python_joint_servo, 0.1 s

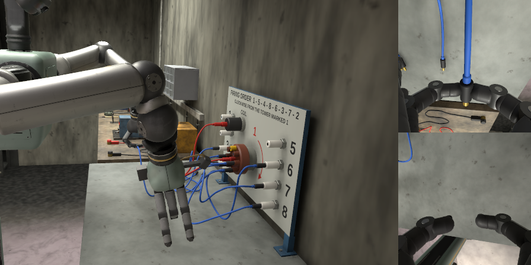R joints 98 91 -86 112 -81 18 -154, 441 -430 257, 21 34 -92, 1 -94 -35, 24, tips 0 -21 129, 23 103 129, 0 20 131, -23 103 129. L joints 117 53 -128 124 -79 -2 157, 436 343 169, 4 23 -97, -100 0 -4, 7, tips 0 15 127, 23 -83 144, 0 -10 129, -23 -82 143. Torso joints 820. Base. Camera 297 -1124 602, 27 93 -23, 96 -26 6
right.servo_j([1.712, 1.591, -1.509, 1.956, -1.419, 0.316, -2.686])
right.gripper.move(0.024)
right.move_thumb(0.000, -0.021, 0.129)
right.move_index(0.023, 0.103, 0.129)
right.move_middle(0.000, 0.020, 0.131)
right.move_ring(-0.023, 0.103, 0.129)
left.servo_j([2.050, 0.921, -2.232, 2.162, -1.387, -0.036, 2.733])
left.gripper.move(0.007)
left.move_thumb(0.000, 0.015, 0.127)
left.move_index(0.023, -0.083, 0.144)
left.move_middle(0.000, -0.010, 0.129)
left.move_ring(-0.023, -0.082, 0.143)
torso.move(0.820)
base.move(0.000, 0.000, 0.000)

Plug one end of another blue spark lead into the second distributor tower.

right.servo_j([1.710, 1.591, -1.511, 1.957, -1.415, 0.314, -2.686])
right.move_index(0.023, 0.104, 0.128)
right.move_middle(0.000, 0.021, 0.131)
left.servo_j([2.179, 0.883, -2.212, 2.256, -1.358, 0.070, 2.669])
left.gripper.move(0.000)
left.move_thumb(0.000, -0.002, 0.115)
left.move_index(0.023, -0.084, 0.143)
left.move_middle(0.000, 0.016, 0.110)
left.move_ring(-0.023, -0.078, 0.145)
torso.move(0.821)
